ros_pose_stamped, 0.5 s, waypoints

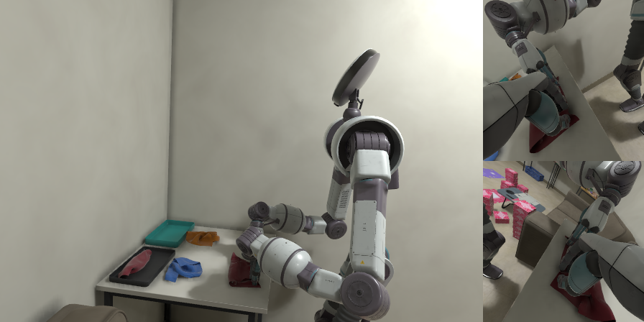R 392 -22 18, 0 1 -100, -1 100 1, 13, tips 22 45 150, 30 77 152, 6 81 152. L 385 115 19, 0 -3 -100, -4 100 -3, 15, tips 22 -43 150, 30 -76 152, 6 -81 153. Base. Camera 266 1400 704, 16 -98 -14, -98 -17 6
right_pose: {position: {x: 0.3924, y: -0.0219, z: 0.0179}, orientation: {x: 0.004, y: -1.000, z: -0.006, w: 0.000}}
right_gripper: {position: 0.0131}
right_thumb: {thumb_x: 0.0223, thumb_y: 0.0453, thumb_z: 0.1499}
right_index: {index_x: 0.0299, index_y: 0.0768, index_z: 0.1522}
right_middle: {middle_x: 0.0060, middle_y: 0.0807, middle_z: 0.1524}
left_pose: {position: {x: 0.3853, y: 0.1145, z: 0.0186}, orientation: {x: -0.020, y: 1.000, z: -0.017, w: 0.001}}
left_gripper: {position: 0.0149}
left_thumb: {thumb_x: 0.0224, thumb_y: -0.0431, thumb_z: 0.1503}
left_index: {index_x: 0.0298, index_y: -0.0757, index_z: 0.1524}
left_middle: {middle_x: 0.0060, middle_y: -0.0810, middle_z: 0.1528}
base: {forward: 0.0000, left: 0.0000, turn_left: 0.000}

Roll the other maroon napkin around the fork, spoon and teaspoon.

right_pose: {position: {x: 0.3930, y: -0.0212, z: 0.0158}, orientation: {x: 0.012, y: -1.000, z: -0.006, w: 0.000}}
right_gripper: {position: 0.0180}
right_thumb: {thumb_x: 0.0223, thumb_y: 0.0401, thumb_z: 0.1520}
right_index: {index_x: 0.0299, index_y: 0.0770, index_z: 0.1532}
right_middle: {middle_x: 0.0060, middle_y: 0.0783, middle_z: 0.1542}
left_pose: {position: {x: 0.3859, y: 0.1131, z: 0.0159}, orientation: {x: -0.026, y: 1.000, z: -0.018, w: 0.001}}
left_gripper: {position: 0.0207}
left_thumb: {thumb_x: 0.0216, thumb_y: -0.0399, thumb_z: 0.1521}
left_index: {index_x: 0.0298, index_y: -0.0771, index_z: 0.1538}
left_middle: {middle_x: 0.0060, middle_y: -0.0803, middle_z: 0.1538}
base: {forward: 0.0000, left: 0.0001, turn_left: 0.000}
